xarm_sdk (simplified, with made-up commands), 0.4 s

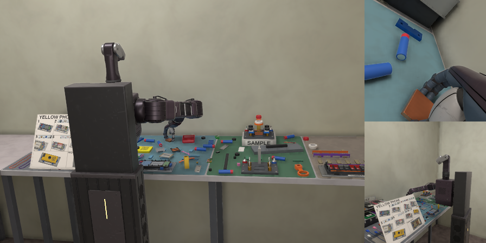R 628 -85 12, 0 0 -100, 59 81 0, 37, tips 13 15 104, 20 64 105, 5 64 105, -8 33 51, -17 33 46. Base. Camera -1380 -567 669, 95 19 -26, 18 -98 -5
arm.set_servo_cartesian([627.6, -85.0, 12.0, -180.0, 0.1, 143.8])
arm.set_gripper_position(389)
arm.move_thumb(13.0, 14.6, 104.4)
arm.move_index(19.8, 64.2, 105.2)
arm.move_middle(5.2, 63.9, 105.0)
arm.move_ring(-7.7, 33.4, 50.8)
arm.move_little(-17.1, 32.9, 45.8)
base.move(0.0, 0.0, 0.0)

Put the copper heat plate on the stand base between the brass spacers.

arm.set_servo_cartesian([617.9, -106.5, 55.0, -179.9, 0.2, 131.6])
arm.set_gripper_position(231)
arm.move_thumb(13.0, 28.0, 101.9)
arm.move_index(19.8, 57.8, 104.3)
arm.move_middle(5.3, 55.4, 103.3)
arm.move_ring(-8.1, 33.8, 48.1)
arm.move_little(-17.6, 34.0, 43.7)
base.move(0.1, 0.0, 0.0)
